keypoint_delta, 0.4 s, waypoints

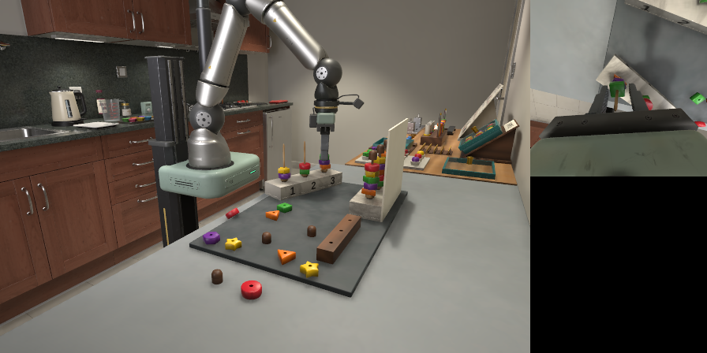R 168 212 948, -1 100 1, -17 1 -99, 37. Base. Camera 314, 0 28 96, 100 2 0

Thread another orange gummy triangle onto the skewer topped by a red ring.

R495419486510500498492499502
